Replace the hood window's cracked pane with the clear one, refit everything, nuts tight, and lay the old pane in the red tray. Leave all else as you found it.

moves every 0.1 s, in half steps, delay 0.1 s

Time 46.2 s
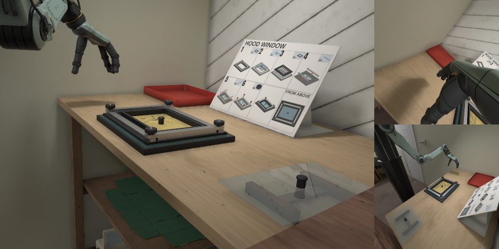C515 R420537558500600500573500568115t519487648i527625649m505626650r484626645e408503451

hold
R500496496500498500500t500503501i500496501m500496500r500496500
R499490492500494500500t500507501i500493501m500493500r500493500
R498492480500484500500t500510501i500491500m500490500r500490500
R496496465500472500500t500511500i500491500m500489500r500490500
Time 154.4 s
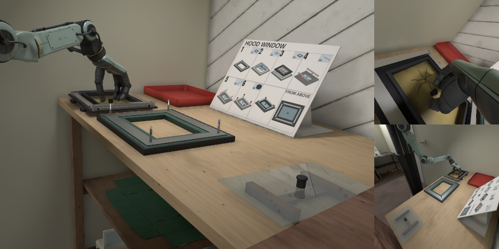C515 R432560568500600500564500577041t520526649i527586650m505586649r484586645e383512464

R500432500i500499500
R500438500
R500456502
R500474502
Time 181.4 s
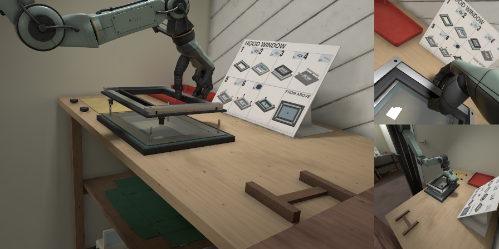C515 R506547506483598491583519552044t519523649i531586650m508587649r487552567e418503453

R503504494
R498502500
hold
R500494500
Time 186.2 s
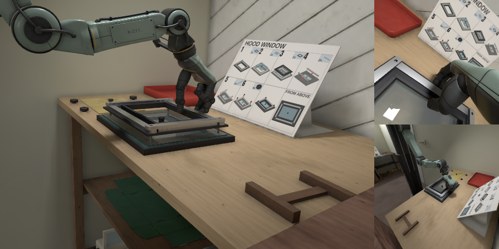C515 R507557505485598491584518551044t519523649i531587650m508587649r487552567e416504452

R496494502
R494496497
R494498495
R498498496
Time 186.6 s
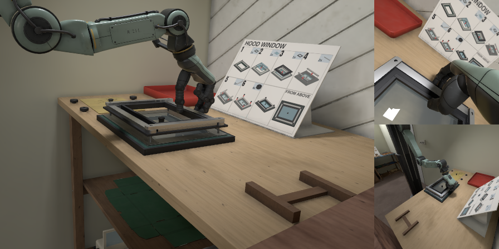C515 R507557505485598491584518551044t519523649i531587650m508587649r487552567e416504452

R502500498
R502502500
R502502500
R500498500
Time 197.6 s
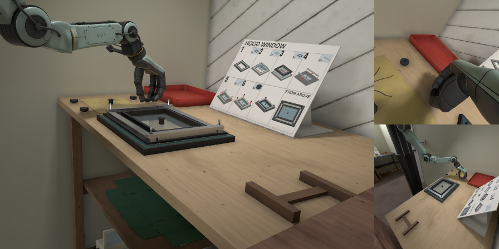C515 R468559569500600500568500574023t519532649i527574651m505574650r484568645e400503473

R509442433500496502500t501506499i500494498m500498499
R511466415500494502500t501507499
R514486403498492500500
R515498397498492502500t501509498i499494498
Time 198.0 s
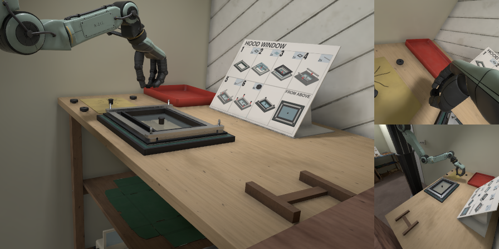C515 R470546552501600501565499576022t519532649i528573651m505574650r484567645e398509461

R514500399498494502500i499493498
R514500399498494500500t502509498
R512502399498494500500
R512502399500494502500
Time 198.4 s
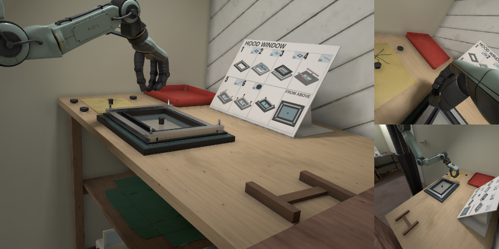C515 R473545530501600500561499579022t519533649i527573651m505574650r484567645e394514448

R515500397500494502500
R515500397498494502500
R514502399498494500500
R514502399498494500500
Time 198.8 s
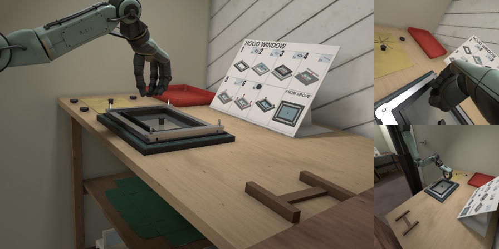C515 R475545510500600501558499581022t520533649i527573651m505574650r484567645e391516441

R512502399498494502500
R512500399498494502500
R514500399498492500500
R514500399498492500500
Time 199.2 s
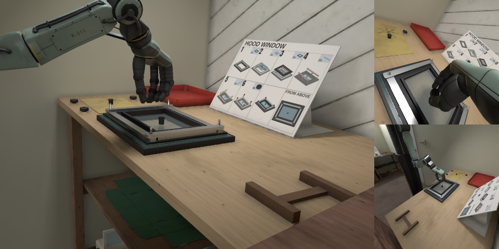C515 R478545485500600501553499585022t520533649i527573651m505574650r484567645e388518432

R514502399498494502500
R514502399498494502500
R514502399498494502500
R513504411498496500500
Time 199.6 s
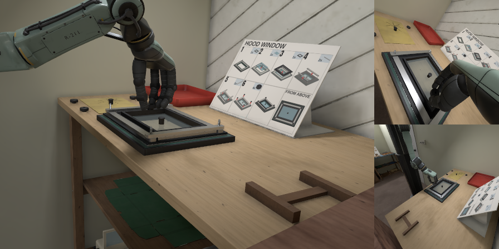C515 R481546463500600501549499587022t520533649i527573651m505574650r484567645e390518427

R510508427498496500500
R507516454
R504522480t500507499
R501516494t500506499i500493498m500499500
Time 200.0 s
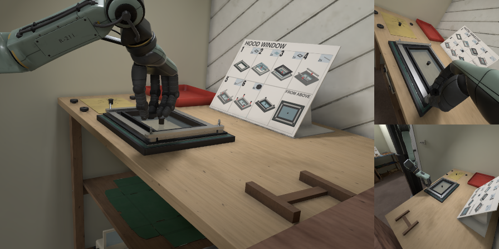C515 R482548449500600501547499588022t520533649i527573651m505574650r484567645e391517425

R500506500
Ri500494498
hold
R500500500
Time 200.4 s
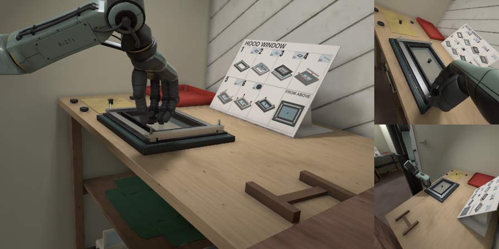C515 R482550449500600500547500588022t519532649i527573650m505574650r484567645e391518425

R500506502
R500510502
R502510502
R502506502
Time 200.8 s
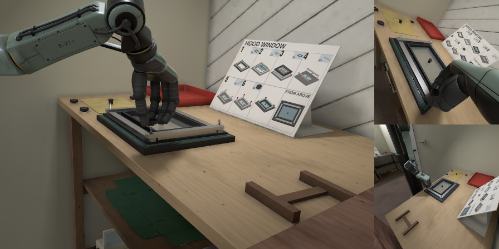C515 R482551449500600500547500588022t519532649i527573650m505574650r484567645e390518425

R500504502
R496502500
R498502498
R500502496
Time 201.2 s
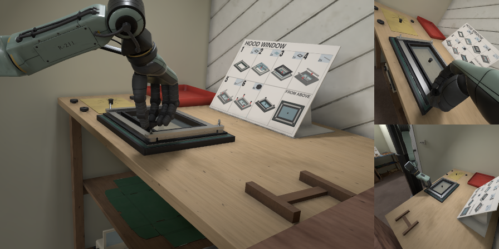C515 R482552450500600500547500588022t519532649i527573650m505574650r484567645e390518425

R502502498
R504502500
R502504500
R498506500
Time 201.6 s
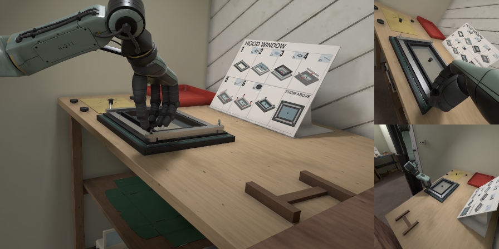C515 R483553449500600500547500588022t519532649i527573650m505574650r484567645e390518425

hold
hold
hold
R500508500t501503499i500497499m500500499
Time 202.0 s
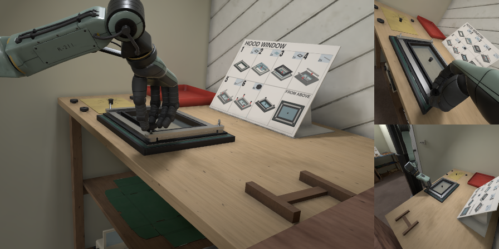C515 R483553449500600500547500588022t519532649i527573650m505574650r484567645e390518425

R500514500t500501500i500499500m500499500
R500510500t500499500i500501500m500501500r500501500
R500504500
Rt500499500i500501500m500502500r500502500
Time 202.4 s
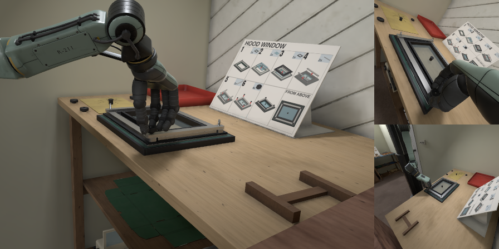C515 R483555449500600500547500588025t519531649i528574651m505574650r484568645e390518425

R504500500t500499500i500501500m500502500r500502500
R528500497503500506500t500495500i500505500m500505500r500506500
R547498497505500511500t500493500i500511499m500509500r500512500
R513498513t500493499m500509500r500515500
R461500532t501497500r500512500
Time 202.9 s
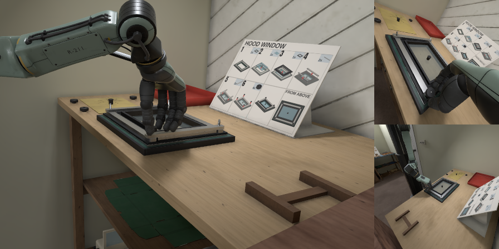C515 R489555449495600502547500588038t519525649i528582650m505582650r484577645e397516425

R430498533t501501500
R424498520t504506500
R440500494t501505500
R467502468
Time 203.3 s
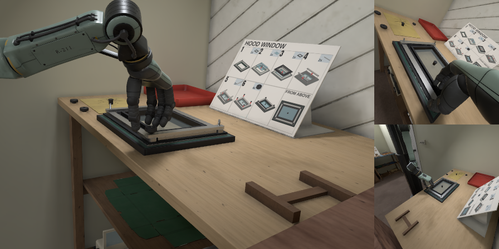C515 R474555455496600502547500588042t520525649i528586650m505586650r484586645e383519426

R514502457
R555502457
R574502461500500502500r499494499
R578500468
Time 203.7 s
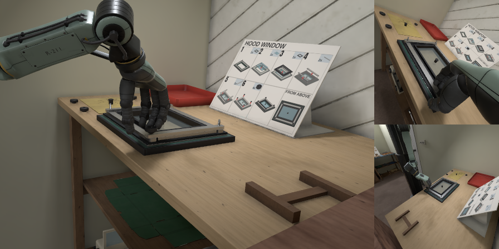C515 R479555447496600503546500589043t520526649i528586650m506592651r484588646e391517424

R558498500i499498500m500495499r500499500
R531498533i499496500m500499500
R487500549r500501500
R449500547
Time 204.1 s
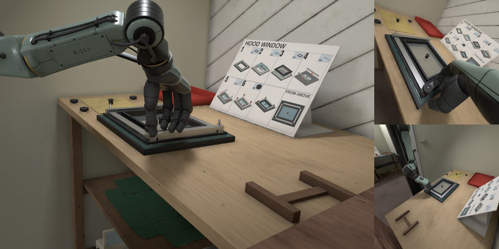C515 R489555449495600503546500589040t520526649i527586650m505585650r484586645e397516425

R430500533
R428500519
R442500494
R465500470
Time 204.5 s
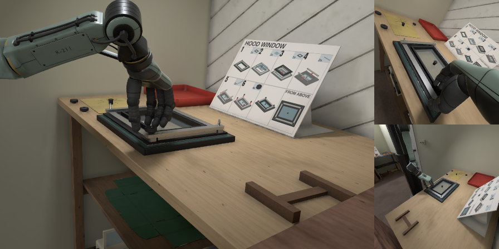C515 R474555454496600502546500589040t519526649i527585650m505586650r484587645e383519426

R512500459
R557502458i500501500
R579502460r500495500
R578502468
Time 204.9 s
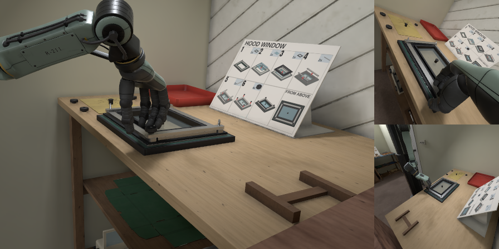C515 R479555447496600503546499589043t519526649i527585650m506591651r484588645e391517424

R558500500m500496499r500499500
R529498535i500496500
R487498549i500499500
R451500545
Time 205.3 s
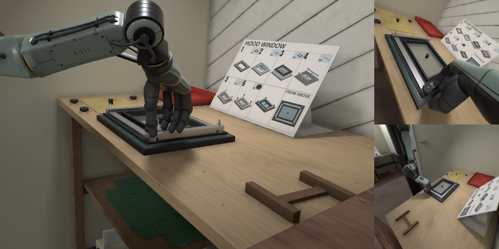C515 R489555447495600503546500589040t519526649i527586650m505586650r484586645e398515424

R432500533
R428500521t505507500
R442500494
R465502468t501501500
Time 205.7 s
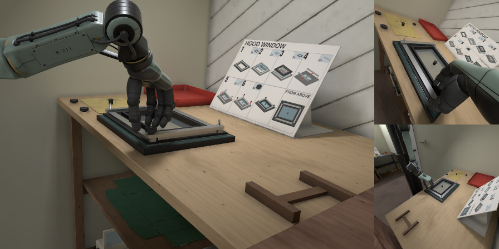C515 R474555455496600502546500589040t519527649i527586650m505586650r484586645e383519426

R512502457
R557502458t500499500
R577502460
R578500468
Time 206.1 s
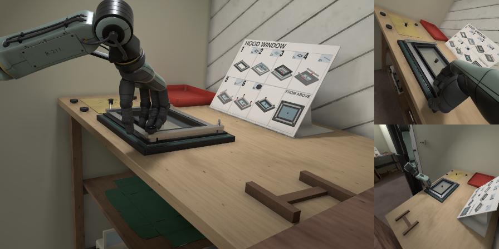C515 R477555448496600503546499589042t520527649i527586650m506590651r484589646e387518425

R558498500
R529498533i499496499
R487500549i500499500
R451500547
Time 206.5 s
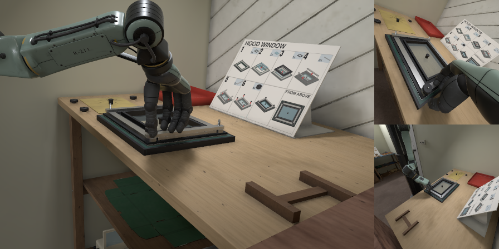C515 R489556447495600503546500589040t520526649i527586650m505586650r484586645e398515424

R432500533
R428500519t505507499
R443500492
R465500470t500501500
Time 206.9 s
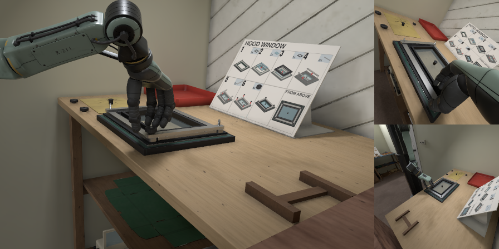C515 R476555455496600502547500589041t519526649i527585650m505586650r484586645e386519426

R512502459
R557502458
R577502460
R578502468
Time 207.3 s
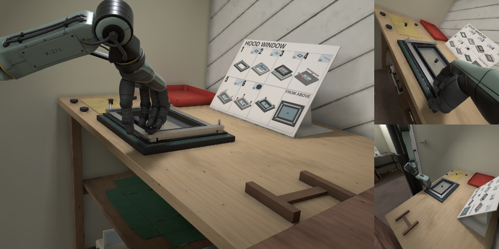C515 R477555448496600503546499589042t519527649i527585650m506590651r484589646e387518425

R558500500
R529498533
R487498549
R451500545
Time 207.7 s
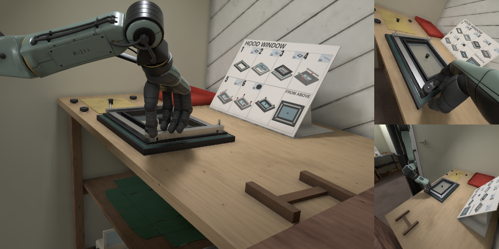C515 R489556447495600503546500589040t519527649i527586650m505586650r484586645e398515424

R432500533
R428500521t506506500
R442500494
R465500468t501501500
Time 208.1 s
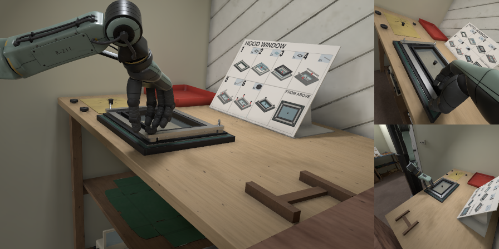C515 R476556455496600502547500589041t519526649i527586650m505586650r484586645e386519426

R512500457
R557502458
R579504460
R578502468
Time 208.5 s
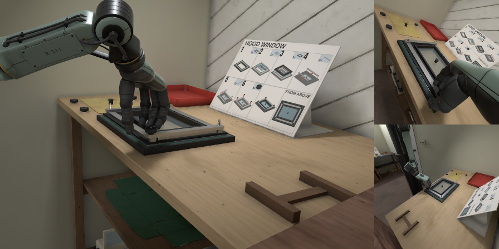C515 R479556447496600503546499589043t520527649i527586650m506591651r484587645e391517424

R558500500m499496499
R529498533
R485498549
R451500547
